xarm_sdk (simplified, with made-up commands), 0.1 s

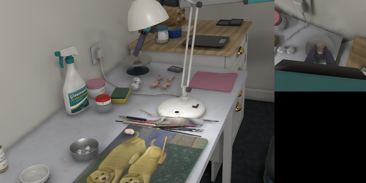R 910 214 101, 41 10 -91, 23 -97 0, 35. Camera 173 1659 656, 42 -80 -43, -90 -43 -8
arm.set_servo_cartesian([910.1, 214.4, 101.4, -179.9, -25.0, 13.0])
arm.set_gripper_position(235)

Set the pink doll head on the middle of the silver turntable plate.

arm.set_servo_cartesian([910.9, 216.5, 91.3, -179.8, -25.1, 13.0])
arm.set_gripper_position(223)
